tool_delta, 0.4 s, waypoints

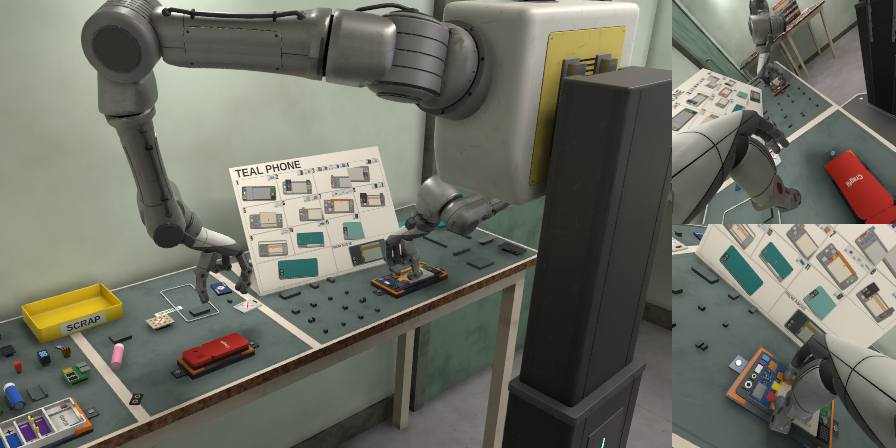R 173 675 1370, 10 99 -13, -62 16 77, 13, tips 16 29 122, 18 69 122, 7 47 77, -11 43 72. L -211 600 1136, 0 100 0, -77 0 -63, 63, tips 12 -11 134, 25 -91 135, 6 -90 135, -11 -43 72. Base. Camera 697, 1 37 93, 100 -2 0

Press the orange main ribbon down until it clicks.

R500501500500500500507t501500500i497514505m500500503r500500500 L500500500500500500501t500500500i500500500m500500500r500500500 B500500500
